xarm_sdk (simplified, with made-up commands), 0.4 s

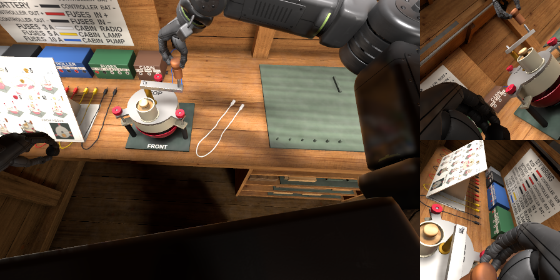R 542 18 1134, -2 2 -100, 64 77 0, 24, tips 12 21 104, 20 57 106, 5 58 105, -8 36 48, -18 35 43. L 383 361 1031, 37 -22 -90, -78 46 -43, 19, tips 13 -23 104, 19 -55 105, 5 -53 106, -9 -36 47, -18 -35 43. Base. Camera 119 -7 1444, 49 -8 -87, -15 -99 0
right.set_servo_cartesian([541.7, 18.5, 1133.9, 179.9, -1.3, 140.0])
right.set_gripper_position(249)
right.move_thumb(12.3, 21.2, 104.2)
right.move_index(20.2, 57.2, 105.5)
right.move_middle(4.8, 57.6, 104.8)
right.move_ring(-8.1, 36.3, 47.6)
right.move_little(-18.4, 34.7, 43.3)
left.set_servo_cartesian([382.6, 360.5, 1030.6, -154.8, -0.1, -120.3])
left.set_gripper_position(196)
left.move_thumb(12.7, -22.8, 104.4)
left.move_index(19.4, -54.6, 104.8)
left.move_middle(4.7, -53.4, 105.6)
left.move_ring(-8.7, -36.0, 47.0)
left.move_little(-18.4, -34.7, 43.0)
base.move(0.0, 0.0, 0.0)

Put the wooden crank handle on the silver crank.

right.set_servo_cartesian([542.4, 19.4, 1133.1, 179.6, -1.2, 139.8])
right.set_gripper_position(92)
right.move_thumb(13.3, 29.1, 102.4)
right.move_index(19.7, 52.7, 104.5)
right.move_middle(4.8, 54.6, 103.8)
right.move_ring(-8.2, 36.4, 47.4)
right.move_little(-18.2, 34.7, 43.2)
left.set_servo_cartesian([382.8, 360.2, 1030.9, -154.8, 0.0, -120.4])
left.set_gripper_position(43)
left.move_thumb(13.1, -34.9, 101.3)
left.move_index(18.6, -48.0, 103.0)
left.move_middle(5.2, -47.2, 103.7)
left.move_ring(-9.0, -35.4, 46.5)
left.move_little(-18.1, -34.7, 43.1)
base.move(0.0, -0.1, 0.0)
